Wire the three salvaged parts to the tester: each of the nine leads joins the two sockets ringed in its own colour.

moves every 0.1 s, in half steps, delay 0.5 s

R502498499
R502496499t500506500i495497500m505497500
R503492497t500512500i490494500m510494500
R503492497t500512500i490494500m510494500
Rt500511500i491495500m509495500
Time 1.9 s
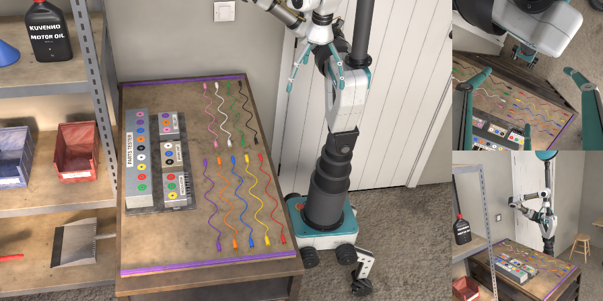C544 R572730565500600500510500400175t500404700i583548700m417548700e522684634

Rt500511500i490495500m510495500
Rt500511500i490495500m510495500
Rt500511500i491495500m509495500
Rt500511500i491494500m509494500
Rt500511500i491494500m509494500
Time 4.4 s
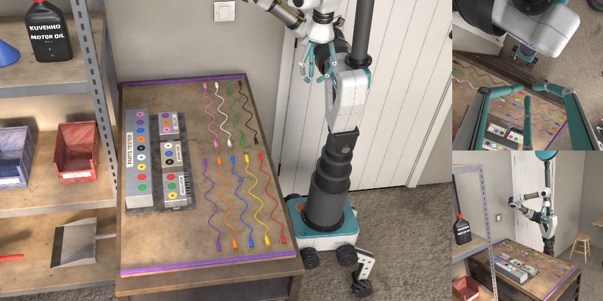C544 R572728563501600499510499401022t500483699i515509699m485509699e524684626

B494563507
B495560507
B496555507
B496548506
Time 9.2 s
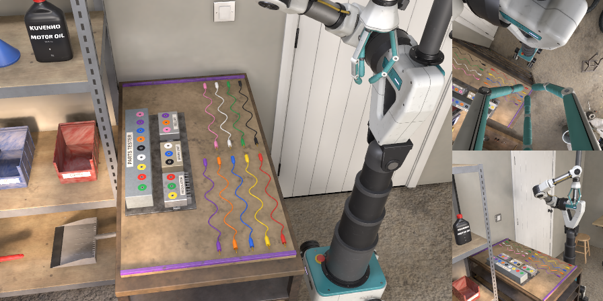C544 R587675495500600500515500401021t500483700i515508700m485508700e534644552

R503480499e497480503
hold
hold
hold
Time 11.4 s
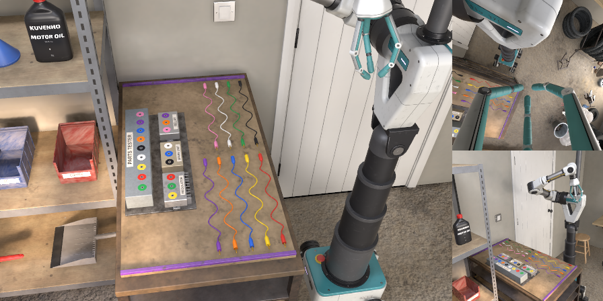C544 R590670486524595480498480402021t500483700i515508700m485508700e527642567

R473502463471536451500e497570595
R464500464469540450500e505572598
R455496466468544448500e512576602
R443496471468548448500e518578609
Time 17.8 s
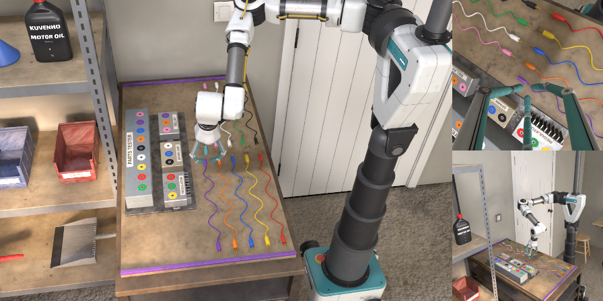C544 R488792535496597525516526405021t500483700i515508700m485508700e523685595

R500510513
R497532537500502500500
R495546549500504500500
R496546541
R499534521
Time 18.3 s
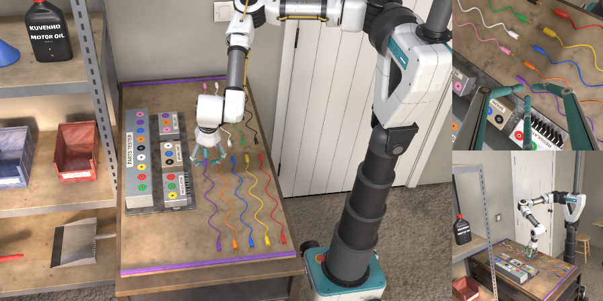C544 R488793535496597525516525405021t500483700i515508700m485508700e523685595

R502522505
R502514501512500502500
R502512501530500505500
R504512501537500505500
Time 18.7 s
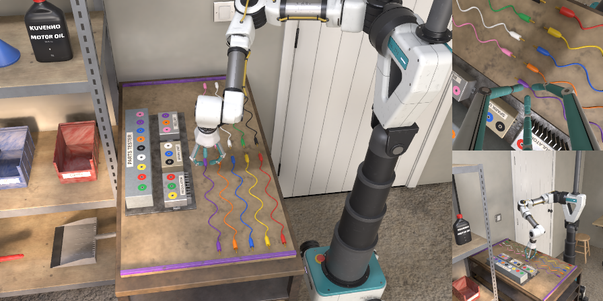C544 R487798541496597525515525404021t500483700i515508700m485508700e525689599

R503508499t500501500
R503504503512500502500i495498500m505497500
R503502510i495498500m505498500
R502502511i495498500m505498500
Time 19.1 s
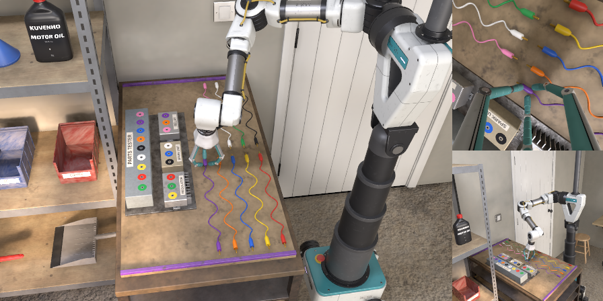C544 R487802543496596528514529405022t500482700i515508700m485508700e524691595

Ri495498500m505498500
Rt500504499i495498498m505497498
Rt500509497i491495496m510495496
Rt500510497i490495495m511494495
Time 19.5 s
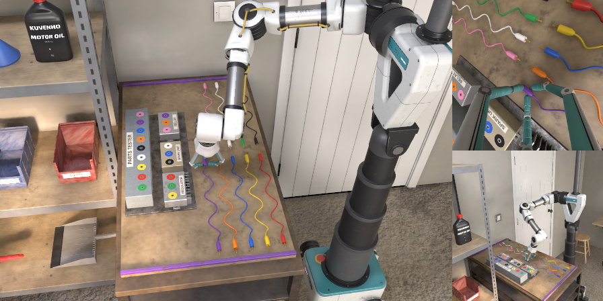C544 R487803544494591541514542410017t500483700i513507700m488506700e523692589

R502500501t500511497i488493495m513493495
Rt500511497i486493495m514492494
Ri485492494m515491493
Rt500512496i483491493m516490492
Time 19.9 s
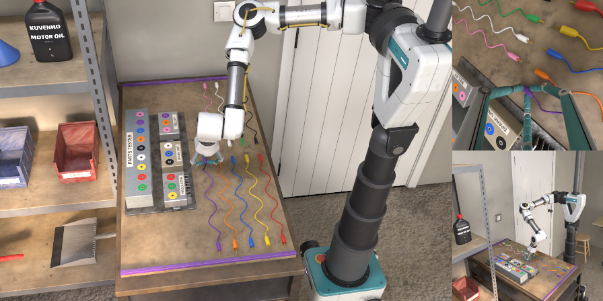C544 R487803545494591541514542410014t500483699i510505700m490505700e523692589

Rt500513496i483490493m518489492
hold
hold
hold
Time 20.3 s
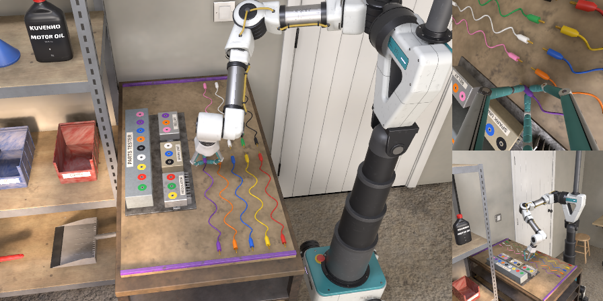C544 R487803546494591542514542410012t500485699i510505699m491505699e523692589

hold
R503492499t500514495i480490491m519489491
R503480499i480489491m520488491
R503456499498502499500e497472509
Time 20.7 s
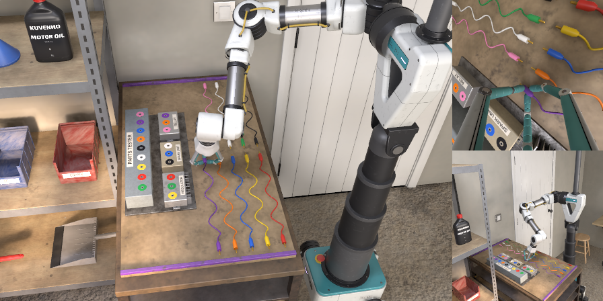C544 R486803546494591542514542410011t500486698i510505699m491505699e523692589

R502432505496506499500t500514496e498456523
R502412535492514499500
R503406573487524500500
R504420617483534500500
R505442644478540501500t500512496i479490491m521489490
R508462660474544501500e581476664
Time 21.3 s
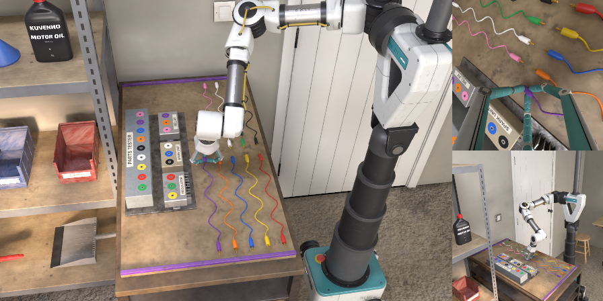C544 R487799546494591541513542410011t500486698i510505699m491505699e523688591

R510472665473548503500e598484659
R511474668473552505500e611488651
R513474669472556507500e623492641
R515478669471558511500e637500631
